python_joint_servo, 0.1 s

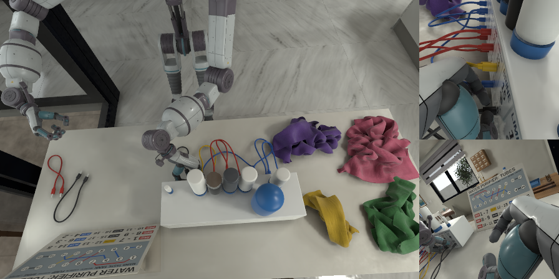R joints -26 64 17 96 -27 46 145, 474 -487 182, 9 90 -43, 99 -2 17, 11, tips 24 36 133, 26 81 135, 9 54 93. L joints 34 -2 -37 86 154 105 -38, 707 8 37, 56 -9 -82, 17 -96 22, 3, tips 23 -41 133, 27 -75 135, 9 -54 87. Torso joints 555. Base. Camera 951 130 970, -43 -2 -90, 6 100 -5
right.servo_j([-0.457, 1.123, 0.302, 1.683, -0.463, 0.809, 2.523])
right.gripper.move(0.011)
right.move_thumb(0.024, 0.036, 0.133)
right.move_index(0.026, 0.081, 0.135)
right.move_middle(0.009, 0.054, 0.093)
left.servo_j([0.601, -0.033, -0.640, 1.493, 2.690, 1.835, -0.660])
left.gripper.move(0.003)
left.move_thumb(0.023, -0.041, 0.133)
left.move_index(0.027, -0.075, 0.135)
left.move_middle(0.009, -0.054, 0.087)
torso.move(0.555)
base.move(0.000, 0.000, 0.000)

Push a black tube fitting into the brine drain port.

right.servo_j([-0.464, 1.122, 0.311, 1.688, -0.463, 0.808, 2.523])
right.move_index(0.026, 0.081, 0.136)
right.move_middle(0.009, 0.055, 0.093)
left.servo_j([0.568, -0.013, -0.651, 1.568, 2.657, 1.837, -0.718])
left.gripper.move(0.014)
left.move_thumb(0.025, -0.034, 0.134)
left.move_index(0.026, -0.083, 0.135)
left.move_middle(0.009, -0.054, 0.093)
